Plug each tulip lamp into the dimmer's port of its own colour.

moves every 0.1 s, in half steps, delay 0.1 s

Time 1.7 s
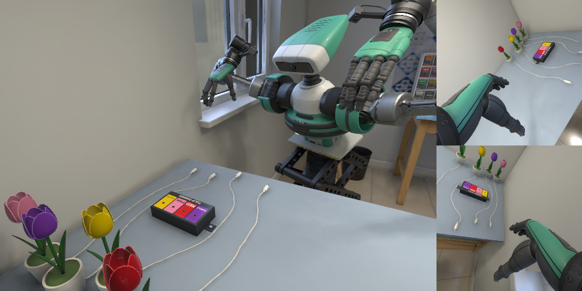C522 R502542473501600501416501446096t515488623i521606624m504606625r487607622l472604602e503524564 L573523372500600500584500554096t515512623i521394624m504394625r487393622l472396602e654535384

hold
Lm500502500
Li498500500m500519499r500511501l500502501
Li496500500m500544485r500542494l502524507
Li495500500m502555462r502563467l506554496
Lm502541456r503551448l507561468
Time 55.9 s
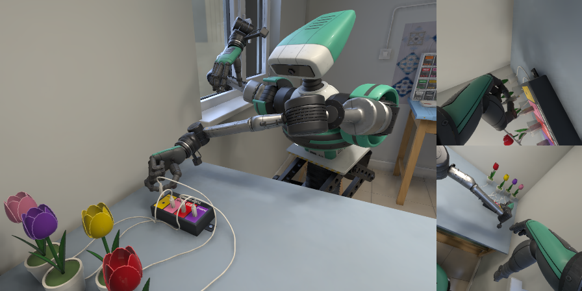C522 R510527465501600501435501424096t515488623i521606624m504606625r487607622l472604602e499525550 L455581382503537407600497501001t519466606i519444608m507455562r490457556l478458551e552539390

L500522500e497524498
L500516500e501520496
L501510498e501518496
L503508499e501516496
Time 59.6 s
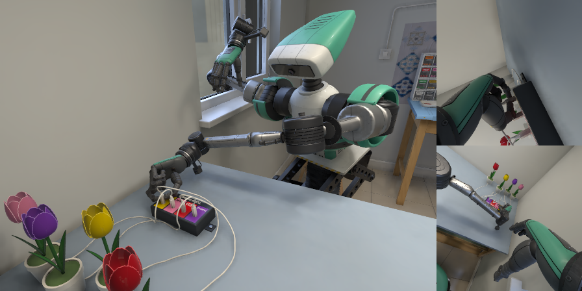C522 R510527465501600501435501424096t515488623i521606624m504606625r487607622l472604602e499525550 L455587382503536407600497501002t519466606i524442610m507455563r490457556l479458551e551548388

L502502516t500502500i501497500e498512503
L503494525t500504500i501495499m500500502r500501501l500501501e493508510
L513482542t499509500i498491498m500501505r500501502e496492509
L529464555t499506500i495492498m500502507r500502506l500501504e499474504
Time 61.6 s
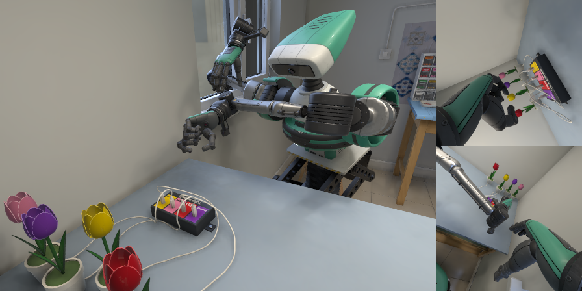C522 R510527465501600501435501424096t515488623i521606624m504606625r487607622l472604602e499525550 L481559396503536407600496502014t517474606i517433607m507456574r490460566l479461559e560532378

hold
hold
hold
hold
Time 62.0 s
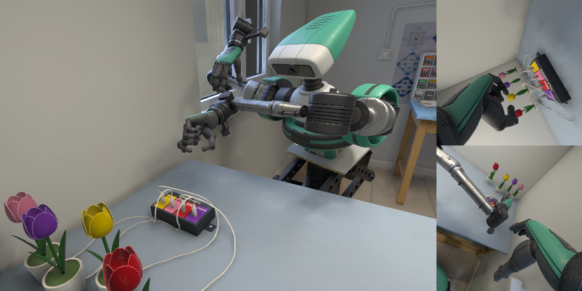C522 R510527465501600501435501424096t515488623i521606624m504606625r487607622l472604602e499525550 L481559396503536407600496502014t517474606i517433607m507456574r490460566l479461559e560533378

done
